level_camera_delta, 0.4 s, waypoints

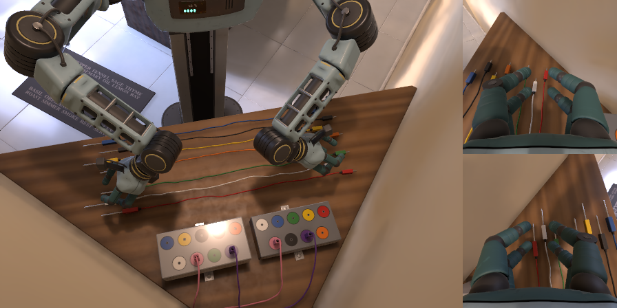R -248 795 262, -63 77 -13, -10 8 99, 26, tips 19 -21 131, 19 21 131, -19 21 131, -19 -21 131. L 303 791 372, 80 56 19, 30 -10 -95, 25, tips 19 21 131, 19 -21 131, -19 -21 131, -19 21 131. Base. Camera 906, 5 91 42, 100 -5 0

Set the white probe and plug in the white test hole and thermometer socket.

R465557500508490514501t500500500i500500500m500500500r500500500 L524558513514511491499t500500500i500500500m500500500r500500500 B500500500
